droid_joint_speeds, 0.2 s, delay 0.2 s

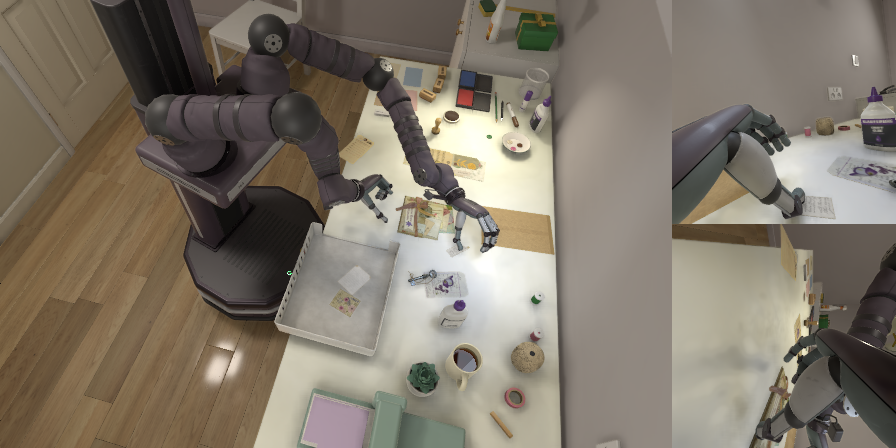R joints -15 68 7 121 -26 -43 -89, 513 124 30, 68 24 -69, -33 95 0, 65, tips 15 -13 139, 15 97 141, 7 35 80, -9 32 70, -22 31 63. L joints 48 99 59 76 -77 -17 -2, 804 110 40, 50 -63 -60, -78 -1 -63, 61, tips 12 2 137, 21 -75 141, 4 -75 141, -12 -75 136, -28 -77 121. Torso joints 539. Camera 786 -651 1131, -28 48 -83, 86 52 0

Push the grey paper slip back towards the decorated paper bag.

[0.00, 0.00, 0.00, 0.00, 0.00, 0.00, 0.00, 0.43, 0.000, 0.000, 0.000, 0.000, 0.000, 0.000, 0.000, 0.000, 0.000, 0.000, 0.000, 0.000, 0.000, 0.000, 0.000, -0.11, -0.07, -0.15, 0.27, 0.90, -0.76, -0.68, 0.54, 0.011, -0.042, 0.012, 0.000, 0.000, 0.000, 0.000, 0.000, 0.000, 0.000, 0.000, 0.000, 0.000, 0.000, 0.000, 0.000]
